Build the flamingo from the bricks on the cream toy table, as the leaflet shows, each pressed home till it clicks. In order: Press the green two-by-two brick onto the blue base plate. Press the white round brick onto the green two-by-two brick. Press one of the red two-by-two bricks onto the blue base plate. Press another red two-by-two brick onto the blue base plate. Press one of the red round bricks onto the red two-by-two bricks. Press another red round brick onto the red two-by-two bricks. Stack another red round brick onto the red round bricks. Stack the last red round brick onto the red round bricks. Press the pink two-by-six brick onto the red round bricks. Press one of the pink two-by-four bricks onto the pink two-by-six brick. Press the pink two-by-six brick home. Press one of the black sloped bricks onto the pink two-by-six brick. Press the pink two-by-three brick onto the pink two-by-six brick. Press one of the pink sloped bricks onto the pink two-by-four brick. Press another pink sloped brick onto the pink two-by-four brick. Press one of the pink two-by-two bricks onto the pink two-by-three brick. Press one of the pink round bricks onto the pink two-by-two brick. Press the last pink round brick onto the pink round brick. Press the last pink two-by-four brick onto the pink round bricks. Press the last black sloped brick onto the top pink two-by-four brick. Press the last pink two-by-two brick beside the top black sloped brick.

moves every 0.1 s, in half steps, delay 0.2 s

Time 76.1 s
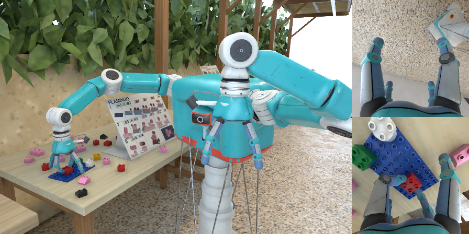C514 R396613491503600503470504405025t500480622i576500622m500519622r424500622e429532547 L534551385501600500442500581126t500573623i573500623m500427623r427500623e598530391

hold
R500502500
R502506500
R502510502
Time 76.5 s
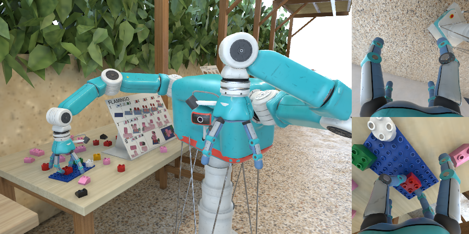C514 R396613491503600503470504405025t500480622i576500622m500519622r424500622e429532547 L534551385501600500442500581126t500573623i573500623m500427623r427500623e598530391

R502514502
R502516502
R502516502
R502514502
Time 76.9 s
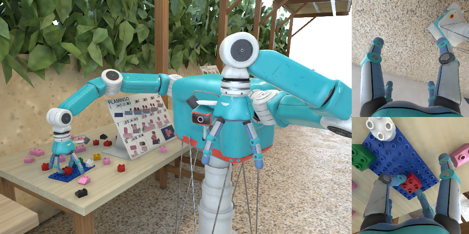C514 R396614491502600503470503405025t500480622i576500622m500519621r424500622e429533547 L534551385501600500442500581126t500573623i573500623m500427623r427500623e598529391

R502516502
R502516502
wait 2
R500502500t500512494m500482491
R500504502t500500501m500499500
R500504502t500499500m500501500
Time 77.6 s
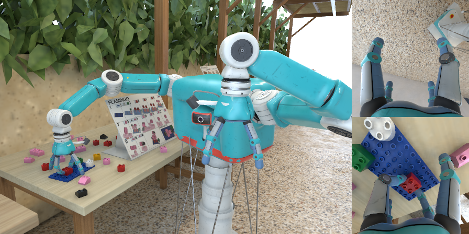C514 R396614491502600503470503405025t500480622i576500622m500519621r424500622e429533547 L534551385501600500442500581126t500573623i573500623m500427623r427500623e598530391

R502500502t500498500m500503500
R500496502t500497499m500503500
R500488502t500501500m500499500
R500468502t500495500i507500496m500507500r493500496
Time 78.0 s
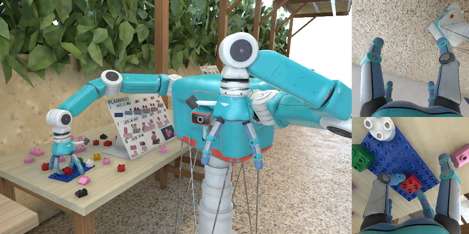C514 R396615491503600503470504405031t500477622i576500622m500521622r424500622e429533547 L534551385501600500442500581126t500573623i573500623m500427623r427500623e598530391

R502448508t500494501i512500493m500508501r488500493
R500440530t500493501i516500490m500508501r484500490
R495440556498502500500i513500491r487500491
R492448581i509500493r491500493e488444579
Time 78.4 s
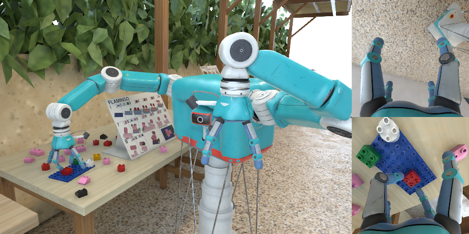C514 R395607492502600503470504405042t500472623i584500618m500527622r416500618e429529549 L534551385501600501442500581126t500573623i573500623m500427623r427500623e598530391

R491458595i505500496r495500496e493450589
R492468603500502500500i503500497m500501500r497500497e495462590
R492474607e501470596
R492478609500502500500i501500499r499500499e505478596
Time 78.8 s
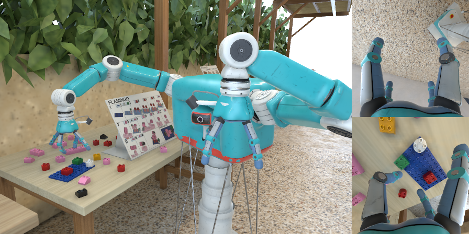C514 R393597510502600502469502405047t500469623i595500610m500530623r405500610e426518565 L534551385501600501442500581126t500573623i573500623m500427623r427500623e598529391

R490480611e511482594
R492482611500502500500e517486593
R496482608e521492589
R500482610500502500500e527494589
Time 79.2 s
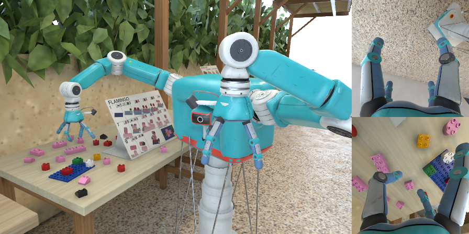C514 R391593534502600501468502405048t500469623i596500608m500531623r404500608e427512587 L534551385501600501442500581126t500573623i573500623m500427623r427500623e598529391

R506480608
R518480607500502500500
R528480605
R545482596500502500500
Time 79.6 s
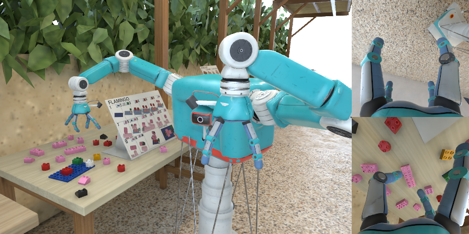C514 R391589558501600501467501406048t500469623i596500608m500531623r404500608e433511607 L534551385501600501442500581126t500573623i573500623m500427623r427500623e598530391

R563488585
R576506566500502500500
R579528546
R559556517
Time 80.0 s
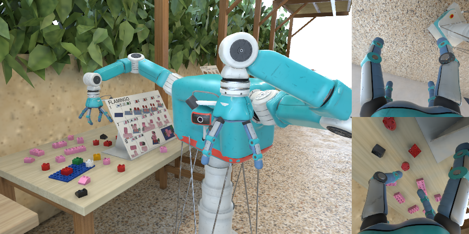C514 R402587578501600500465501406048t500469623i596500608m500531623r404500608e446514629 L534551385501600501442500581126t500573623i573500623m500427623r427500623e598530391

R534574494500500500500
R515574483
R507560482
R503532488
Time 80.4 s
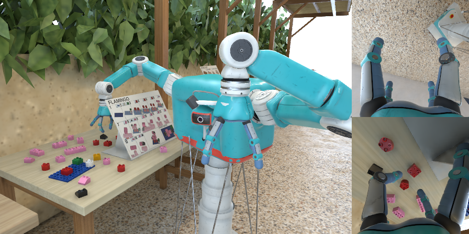C514 R413600581501600500465500406048t500469623i596500608m500531623r404500608e451518636 L534551385501600501442500581126t500573623i573500623m500427623r427500623e598530391

R502508496
hold
hold
R502508500
R504522498500500502500t500503500m500497500
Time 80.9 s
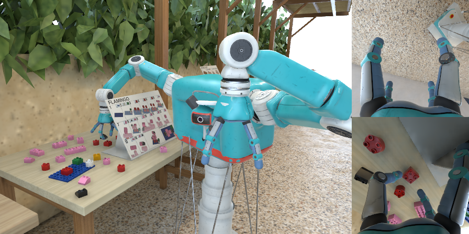C514 R413606578501600500465500406048t500469623i596500608m500531623r404500608e447518632 L534551385501600500442500581126t500573623i573500623m500427623r427500623e598530391

R502530500t500503499i500500501m500496499r500500501
R502528502t500503500m500498500
R500522502t500504500m500496500
R500516500m500497501
